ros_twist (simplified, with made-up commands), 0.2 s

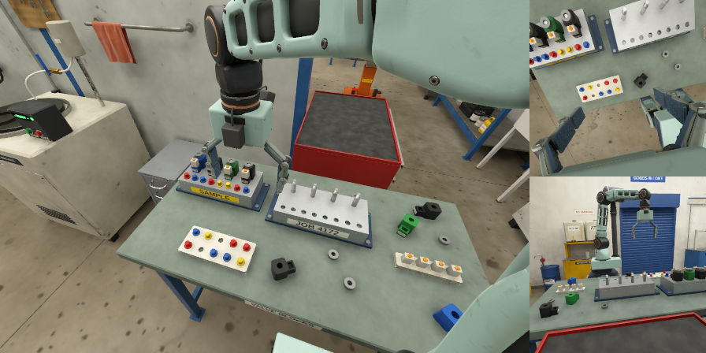R 313 298 303, 0 0 -100, 0 -100 0, 138. Base. Head 17 43. Camera -1 160 640, 70 22 -68, 30 -95 0

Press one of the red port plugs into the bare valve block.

twist: {linear: {x: 0.000, y: 0.000, z: 0.000}, angular: {x: 0.00, y: 0.00, z: 0.00}}
gripper: {position: 0.138}
cmd_vel: {linear: {x: 0.000, y: 0.000}, angular: {z: 0.00}}
head: {pan: 0.00, tilt: 0.00}
